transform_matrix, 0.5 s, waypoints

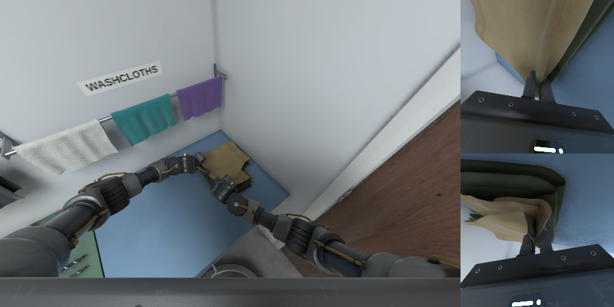R 556 54 869, 63 16 -76, -58 74 -33, 10. L 686 160 869, 63 -16 -76, -51 65 -56, 8. Base. Head 0 50. Camera 127 0 1621, 64 0 -77, 0 -100 0
right matrix: -0.510 -0.582 0.633 0.556 -0.648 0.744 0.162 0.054 -0.565 -0.328 -0.757 0.869; gripper: 0.010
left matrix: -0.588 -0.509 0.628 0.686 -0.740 0.652 -0.163 0.160 -0.327 -0.561 -0.761 0.869; gripper: 0.008
base: 0.000 0.000 0.000
head: 0.001 0.881

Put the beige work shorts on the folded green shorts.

right matrix: -0.517 -0.587 0.622 0.552 -0.636 0.750 0.180 0.057 -0.573 -0.303 -0.762 0.869; gripper: 0.025
left matrix: -0.597 -0.525 0.606 0.683 -0.731 0.667 -0.143 0.164 -0.330 -0.529 -0.782 0.868; gripper: 0.023
